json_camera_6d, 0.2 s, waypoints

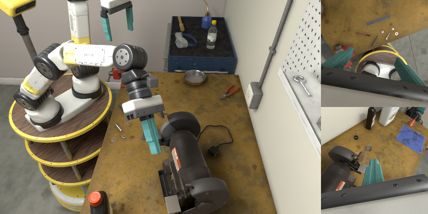R -13 116 650, 27 96 -3, -68 17 -71, 0. L -168 -309 982, 1 73 69, -63 53 -56, 110. Camera 930, -1 -73 -68
{"right": {"position": [-0.013, 0.116, 0.650], "rotation": [0.680, -0.215, -0.701, -0.682, 0.165, -0.713], "gripper": 0.000}, "left": {"position": [-0.168, -0.309, 0.982], "rotation": [0.774, 0.430, -0.464, -0.633, 0.534, -0.561], "gripper": 0.110}}

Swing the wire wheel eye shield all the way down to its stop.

{"right": {"position": [0.031, 0.142, 0.636], "rotation": [0.646, -0.324, -0.692, -0.702, 0.104, -0.704], "gripper": 0.000}, "left": {"position": [-0.167, -0.309, 0.982], "rotation": [0.774, 0.430, -0.464, -0.633, 0.534, -0.561], "gripper": 0.110}}
